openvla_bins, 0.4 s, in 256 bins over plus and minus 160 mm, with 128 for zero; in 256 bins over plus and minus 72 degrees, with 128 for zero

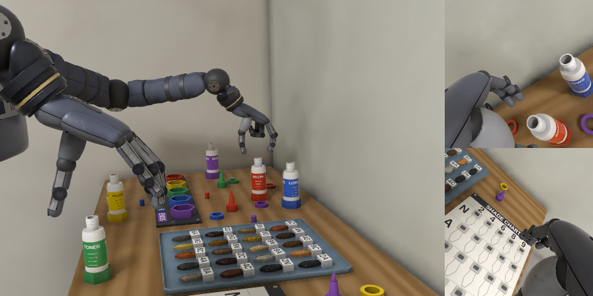R -140 64 561, 4 98 18, 96 -9 25, 96, tips 15 -12 123, 21 106 124, 4 106 125, -13 107 122, -28 104 102. L 99 1 1331, 5 98 18, -97 9 -21, 62, tips 15 -9 124, 23 -85 126, 6 -85 125, -10 -40 66, -21 -39 60. Base. Camera 395, -5 -98 -18

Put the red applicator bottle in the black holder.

128 128 128 128 128 128 255 128 128 128 128 128 128 128 128 128 128 128 128 128 128 128 132 165 133 128 128 128 137 128 124 128 128 132 128 128 131 128 128 128 128 128 128 128 128 128 128
